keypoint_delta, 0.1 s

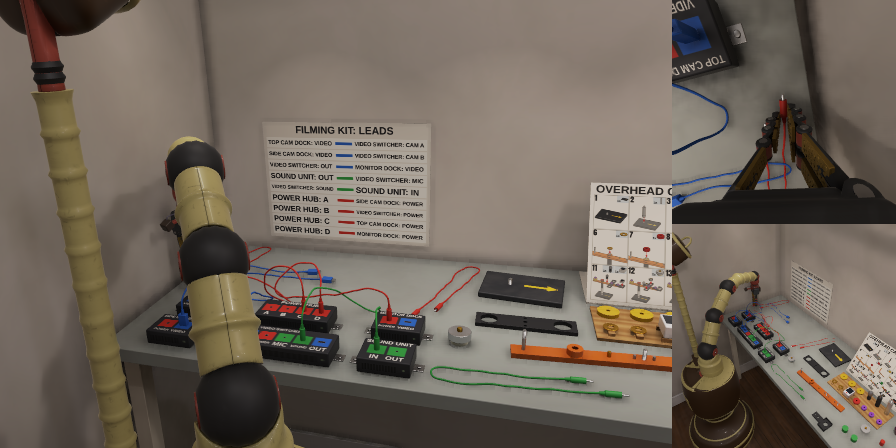R -412 630 1441, -5 100 2, -88 -5 47, 11. Base. Camera 1489, -1 33 94, 100 4 0

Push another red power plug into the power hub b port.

R499452496498500509506500504 B500500500
